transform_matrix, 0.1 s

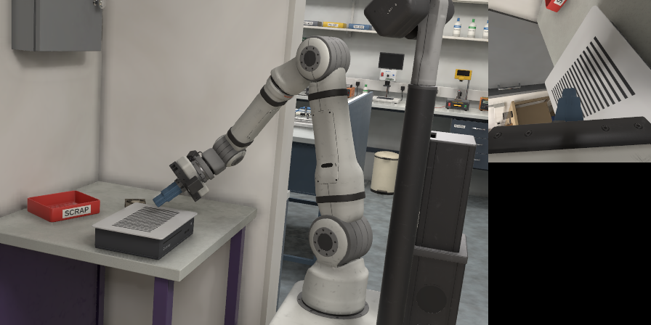R 535 -49 105, 64 47 -61, -30 -57 -76, 0. Camera -110 1328 544, 29 -93 -21, -95 -31 8
matrix: 0.704 -0.305 0.641 0.535 -0.675 -0.567 0.471 -0.049 0.220 -0.765 -0.605 0.105; gripper: 0.000

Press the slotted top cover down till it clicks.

matrix: 0.705 -0.354 0.614 0.553 -0.659 -0.648 0.383 -0.029 0.262 -0.674 -0.690 0.103
